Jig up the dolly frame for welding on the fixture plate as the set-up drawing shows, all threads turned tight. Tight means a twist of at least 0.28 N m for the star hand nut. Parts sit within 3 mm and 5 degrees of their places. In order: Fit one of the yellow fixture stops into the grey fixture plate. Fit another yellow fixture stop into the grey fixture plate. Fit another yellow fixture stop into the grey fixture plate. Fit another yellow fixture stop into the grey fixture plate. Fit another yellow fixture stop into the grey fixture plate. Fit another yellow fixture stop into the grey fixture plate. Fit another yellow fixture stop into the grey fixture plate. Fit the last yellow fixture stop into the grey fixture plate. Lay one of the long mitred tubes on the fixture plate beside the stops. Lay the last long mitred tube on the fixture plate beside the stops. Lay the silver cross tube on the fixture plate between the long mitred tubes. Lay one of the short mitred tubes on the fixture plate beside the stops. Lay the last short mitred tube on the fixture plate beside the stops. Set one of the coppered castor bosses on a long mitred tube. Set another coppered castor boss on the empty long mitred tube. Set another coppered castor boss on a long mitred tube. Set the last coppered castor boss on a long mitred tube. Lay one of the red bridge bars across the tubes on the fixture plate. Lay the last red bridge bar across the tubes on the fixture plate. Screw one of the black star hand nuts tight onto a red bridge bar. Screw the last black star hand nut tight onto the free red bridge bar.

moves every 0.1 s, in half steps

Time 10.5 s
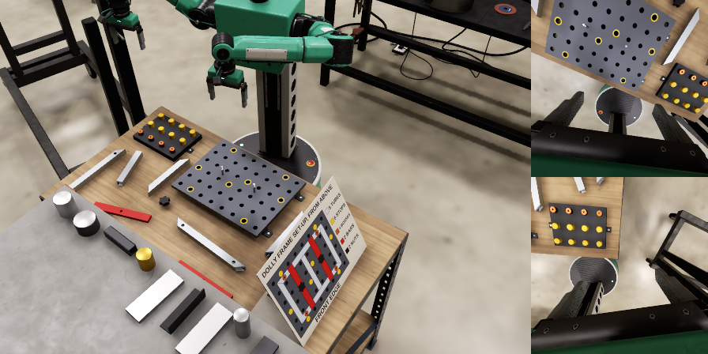C548 R360764664501600500407500538110e345716756 L459773584501600500408500538110e551729595

R502498501 L502498501
L516498505
L537498512
L564498518
L585498524
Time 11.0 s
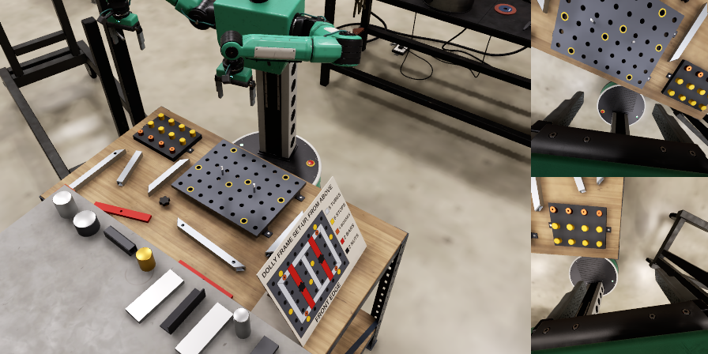C548 R360764664501600500407501538110e345716756 L468773587501600500408500538110e558730596

L597498529
L599498530e591510523
L599500530500500500500e592512528
L597500531e591518531
L599498530e590524533
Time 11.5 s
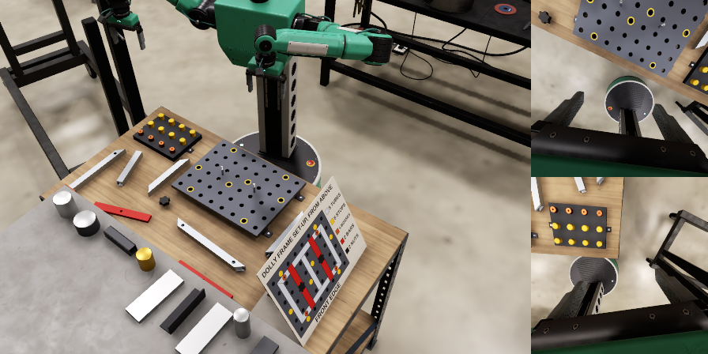C548 R360764664501600500407501538110e345717756 L494773595500600500408500538110e583733602

L601498530e589528538
L601498530e586530543
L597498531e584532548
L595498532
L595498530
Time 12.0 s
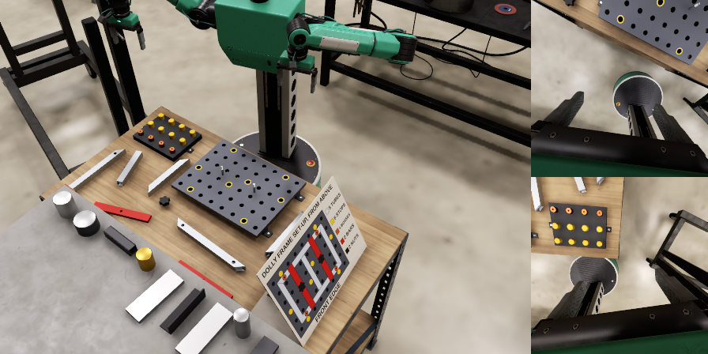C548 R360764664501600500407501538110e345716756 L521773603500600500408500538110e607742615

L578498524
L560498519
L535498512
hold
L501500502
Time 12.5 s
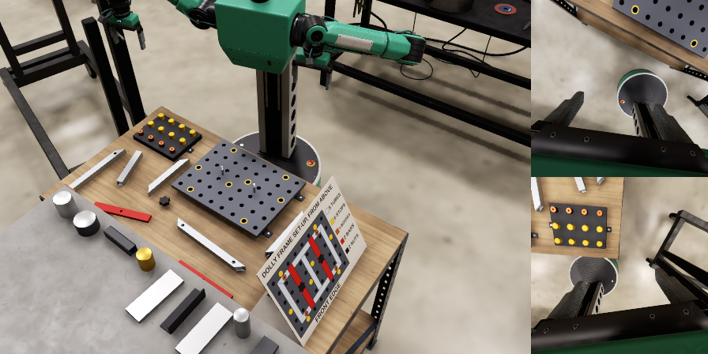C548 R360764664501600500407500538110e345716756 L531773606500600500408500539110e617749623

L501500502500500500500
hold
hold
hold
hold
L501496504
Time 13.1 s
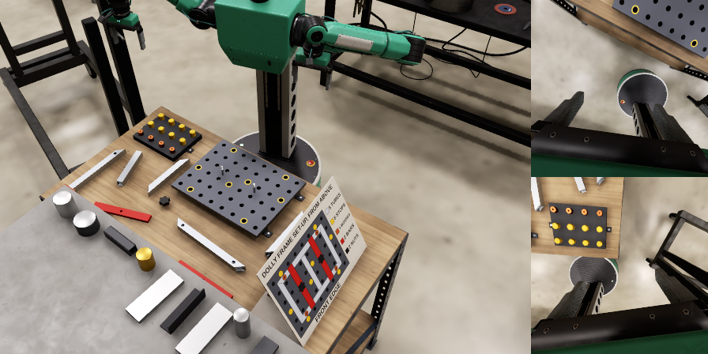C548 R360764664501600500407500538110e345716756 L532773606500600500408500539110e617749623

L501496504
hold
hold
B500501500
B503508503
B507519509
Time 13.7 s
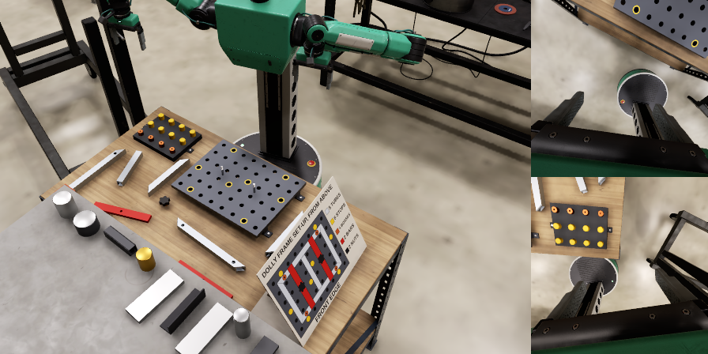C548 R361764662501600500407501537110e346716754 L533772606500600500407501538110e619749623

B511532515
B515543519
B518552523
B519557525
B519558526
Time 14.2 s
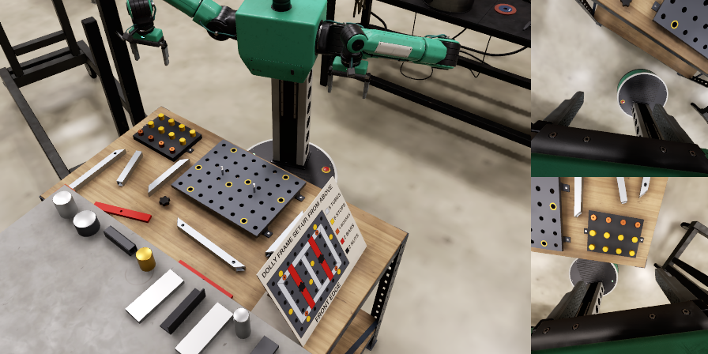C548 R389764633500600500404500530110e364716727 L565773590500600500405500530110e645749616

B518556525
B517552523
B515544520
B512534516
B507522510
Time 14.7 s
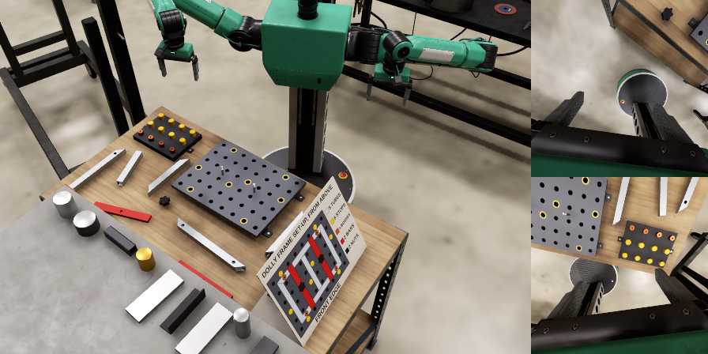C548 R417764609500600500403500522110e385716700 L595773580499600500403499523110e674749612

B503509504
hold
hold
hold
hold
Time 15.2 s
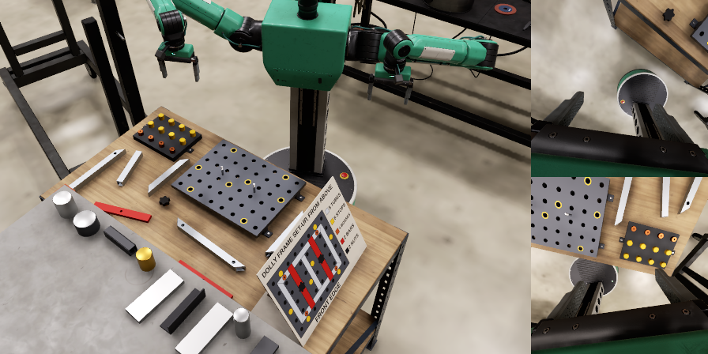C548 R416764609501600500402501522110e387716697 L595772581500600500403500523110e677749611

hold
hold
hold
hold
hold
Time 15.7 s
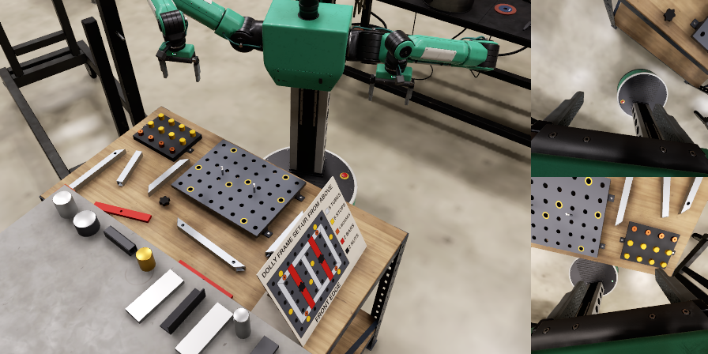C548 R417764609501600500402501522110e387716697 L595772580500600500403500523110e677749611

E498500
E481497
E452492
E419487
E396483
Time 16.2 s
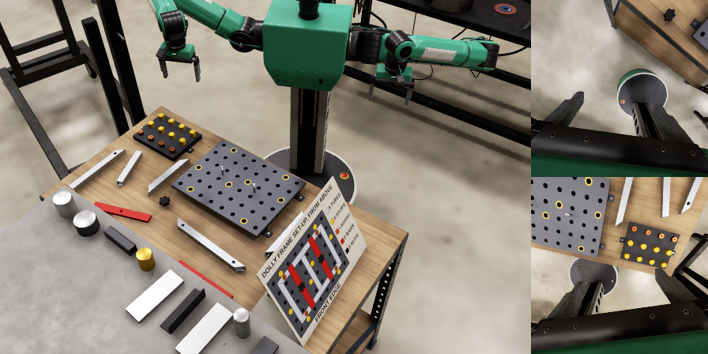C548 R417764609501600500402500522110e387716697 L595772580500600500403500523110e677749611

E391482
E407485
E440490
hold
hold
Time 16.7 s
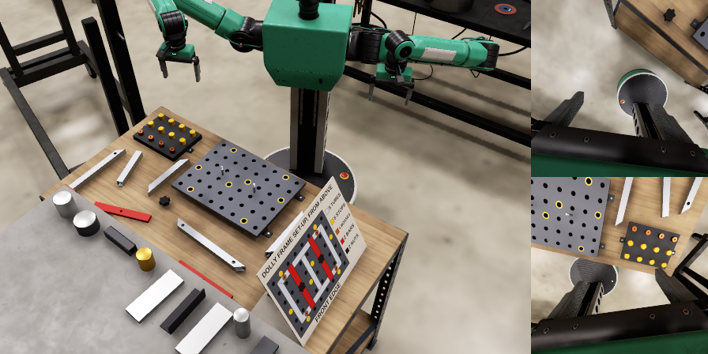C548 R417764609501600500402500522110e387716697 L595772580500600500403500523110e677749611

hold
hold
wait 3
R498500504
R493502507500504500500
R484504512499506501500
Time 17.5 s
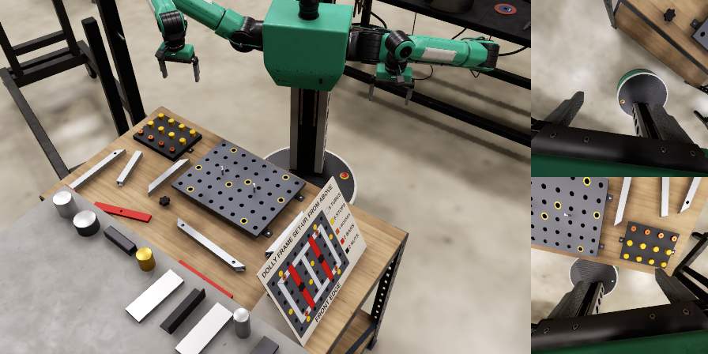C548 R415765609500600500403500524110e386717698 L595772580500600500403500523110e677749611

R477506516499510501500e495510518
R468512521497514500500e496514525
R461516525497516500500e493522531
R458522528499516499500e489530532
R455528531500518500500e487536533
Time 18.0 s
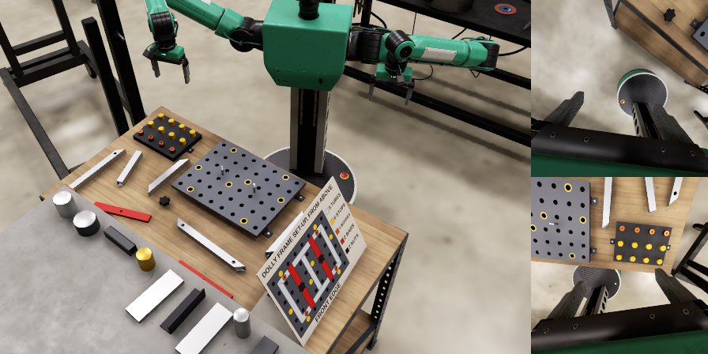C548 R405769615501600498407501537110e384723706 L595772580500600500403500523110e677749611

R456536532500520500500e486544535
R459542532499522499500e484550536
R460548531499520499500e483556532
R468554527500518497500
R476560522502518496500
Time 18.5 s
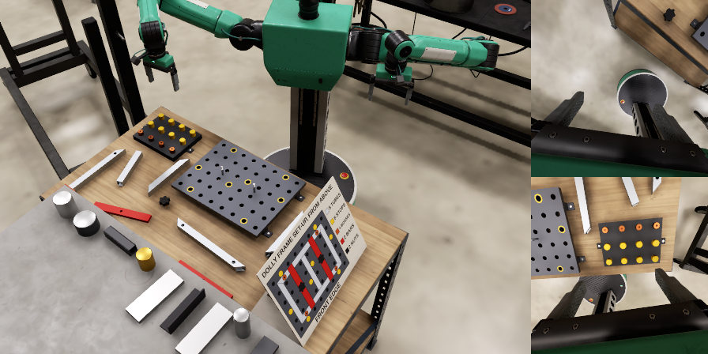C548 R395783623503600498416504553110e379738715 L595772580500600500403500523110e677749611

R484560515502516496500e482568513
R493562510500514497500e481576503
R500562503500510497500e483572494
R509560498501506499500e484568485
R516556491503504500500e483568475
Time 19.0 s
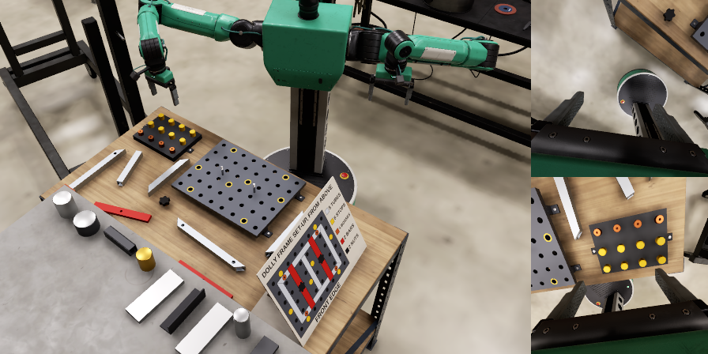C548 R394800623505600498422505562110e375756716 L595772580500600500403500523110e677749611

R523552484503504500500e485560465
R525548480e486552461
R526540479501500501500
R529532479500498503500
R528528480501496504500e493532460 Le497500500
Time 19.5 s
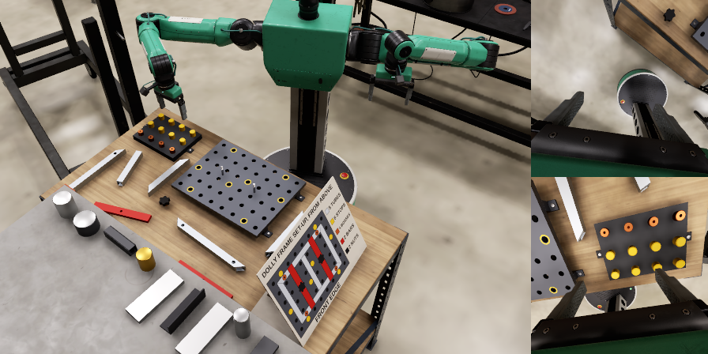C548 R401812617504600500422503562110e372770707 L595772580500600500403500523110e677749611

R525522480500496506500
R525518480
R523516484500498503500
R515510489500498503500e495508477
R510504493500498503500
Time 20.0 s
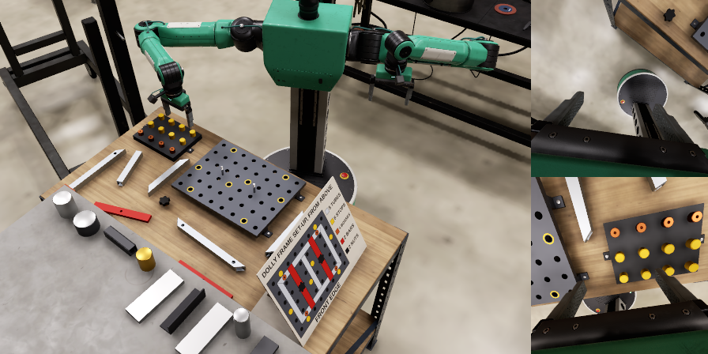C548 R405816613501600500420500561110e371774699 L595772580500600500403500523110e677749611

R507500496
hold
hold
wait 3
R501498504
R501496504
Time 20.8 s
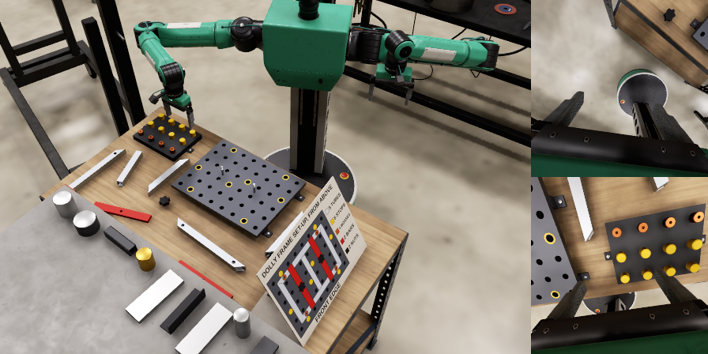C548 R406816613500600500420500560110e371774698 L595772580500600500403500523110e677749611

hold
R501498501
hold
R501500501500500500460
R501512501499498501460
R501526501499498501460
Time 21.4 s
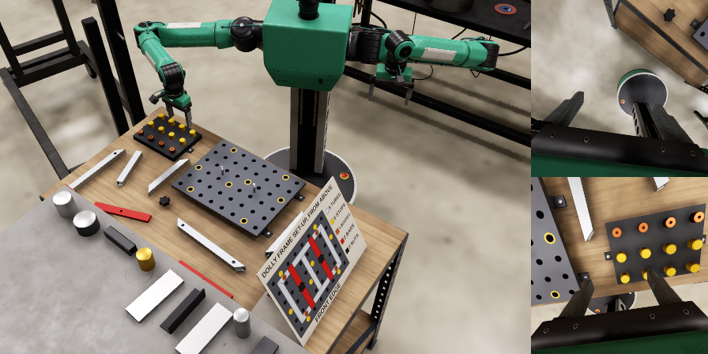C548 R406817612500600500420500560074e371774698 L595772580500600500403500523110e677749611

R503536503500498500468
R501540501500500500500
R501542501
R501542501
R501538501
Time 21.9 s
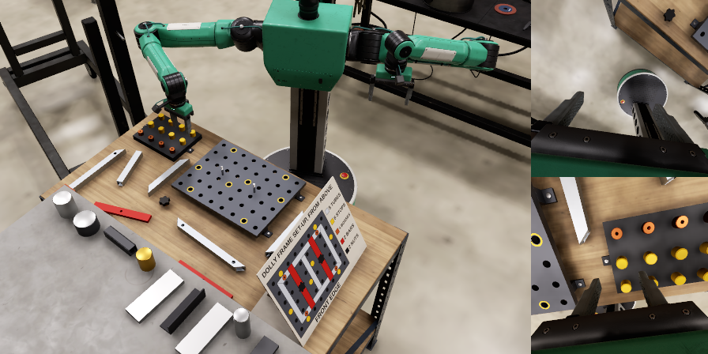C548 R406829613500600500420500560049e371775699 L595772580500600500403500523110e677749611

R500534503
R501520501
R501506501
hold
hold
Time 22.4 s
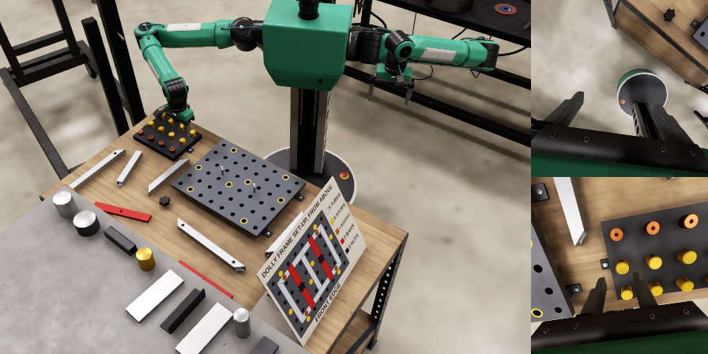C548 R406834613500600500420500560042e371776699 L595772580500600500403500523110e677749611

R496512501
R490528501
R490536501
R493538501
R497536503
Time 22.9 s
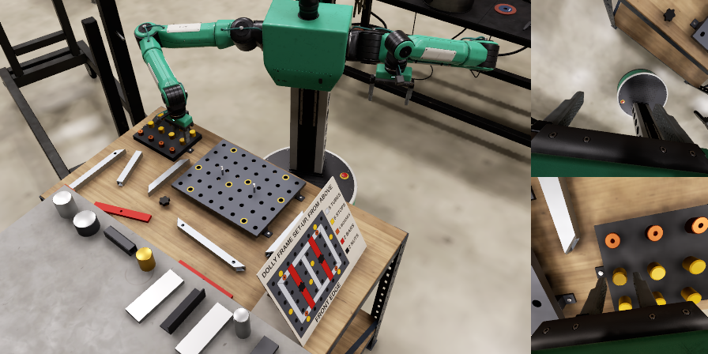C548 R404842612500600500420500560042e371777699 L595772580500600500403500523110e677749611

R501528501
R501514501
hold
hold
hold
R501498501500500500460
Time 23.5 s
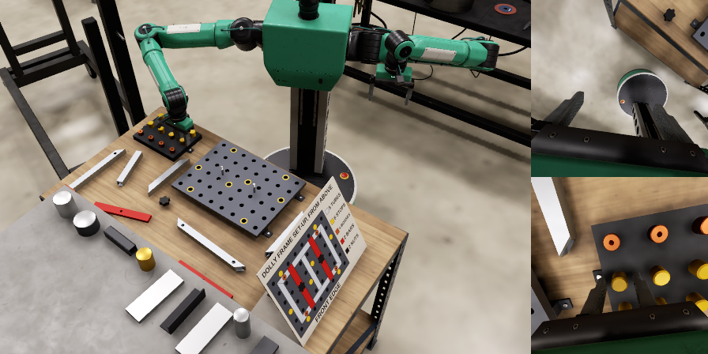C548 R404845613500600500420500560042e371778699 L595772580500600500403500523110e677749611

R501498501500500500460
R501498501500500500460
R501498501500500500477
hold
hold
R501486501
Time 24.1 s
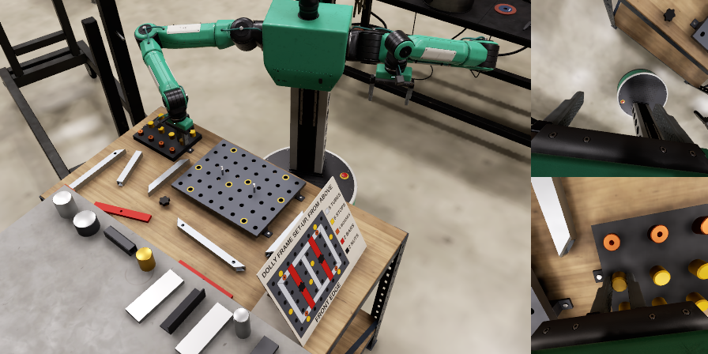C548 R404845613500600500420500560023e371778698 L595772580500600500403500523110e677749611

R501464501
R513444491
R535436473
R559446454
R573462441e503538402
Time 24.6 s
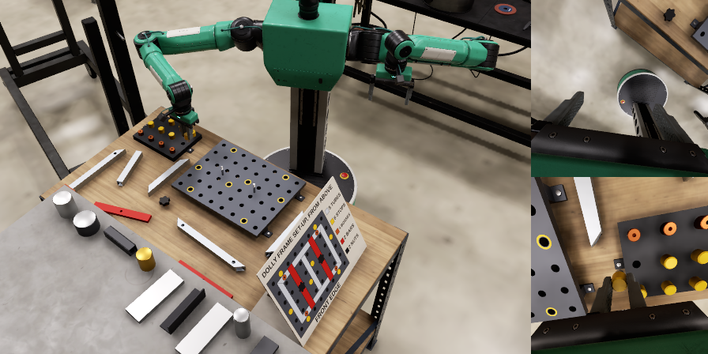C548 R413832605500600500420500560023e371781690 L595772580500600500403500523110e677749611

R581476434e512540386
R584482434
R585486436
R585490436
R585492433497500500500
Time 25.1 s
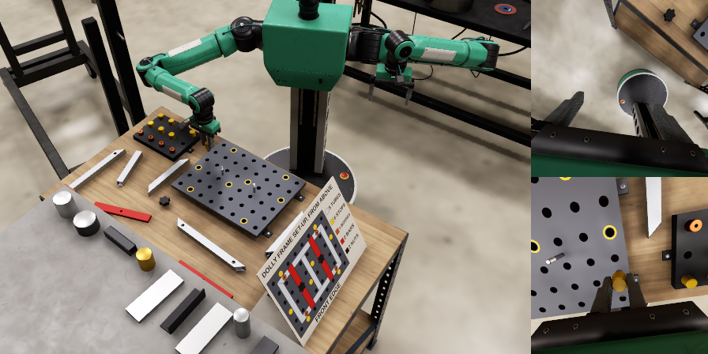C548 R436829587500600501420500560023e377791660 L595772580500600500403500523110e677749611

R585494433e543512396
R585496436e545494399
R584496434e551490402
R584498434e555482406
R584498434e559482411
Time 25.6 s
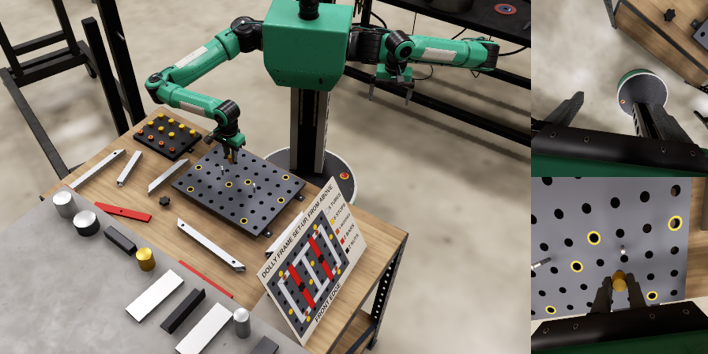C548 R459828568500600500420500560023e390791633 L595772580500600500403500523110e677749611

R582498436e565490416
R584498434e573500420
R584498434
R584498434
R582500436
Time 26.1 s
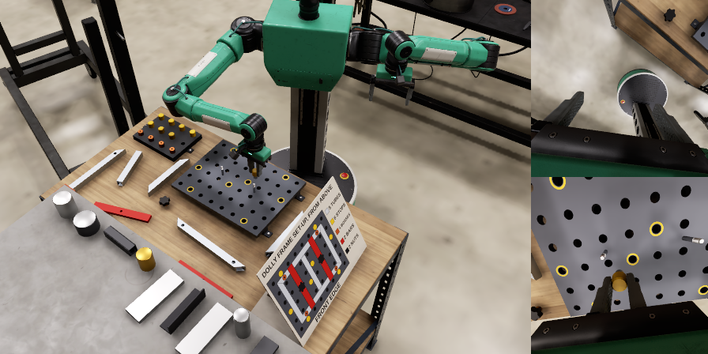C548 R482828550500600500420500560023e410789611 L595773580500600500403500523110e677749611

R584500434
R579504436
R578508437
R565512449
R543518466
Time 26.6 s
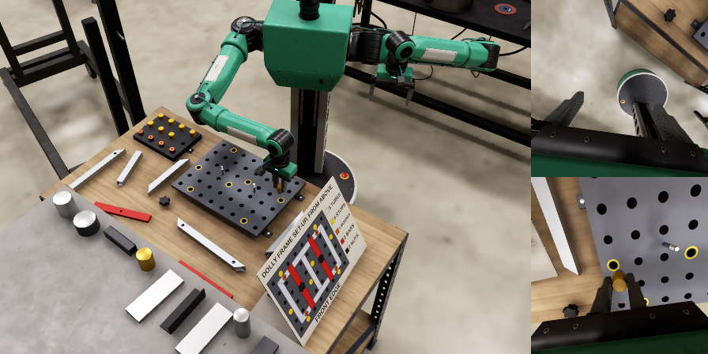C548 R502831534500600500420500560023e433787598 L596773580500600500403500523110e677749611

R521518481
R506508495
hold
hold
hold
R499498501
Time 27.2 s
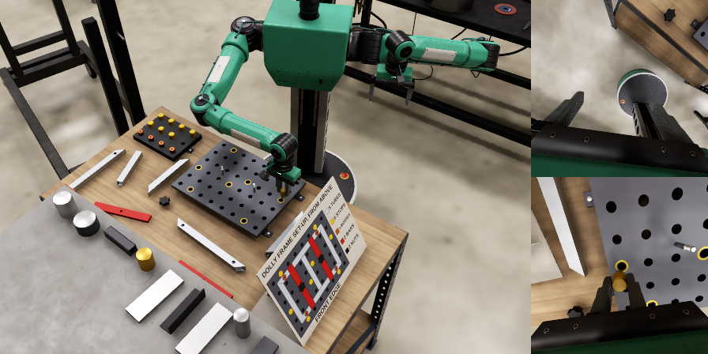C548 R504833532500600500420500560023e437788596 L596773580500600500403500523110e677749611

hold
R493504501
R490508501
R489512500
R490512501
